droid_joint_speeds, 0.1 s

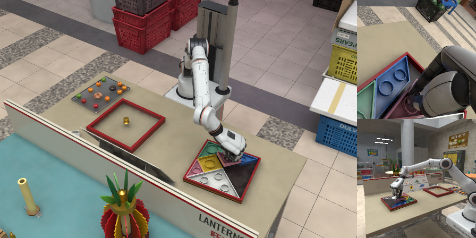R joints -37 37 69 15 84 -113, 499 505 59, -3 0 -100, -40 92 1, 0, tips 21 58 176, 23 75 178, 9 64 89, -14 60 80, -31 59 72. Torso joints 342. Base. Camera 1649 963 1348, -63 -41 -66, -56 83 2

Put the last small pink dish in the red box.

[-0.01, 0.00, 0.02, 0.01, -0.02, 0.01, 1.00, 0.000, 0.000, 0.000, 0.000, 0.000, 0.000, 0.000, 0.000, 0.000, 0.000, 0.000, 0.000, 0.000, 0.000, 0.000, 0.000, 0.000, 0.000, 0.00]
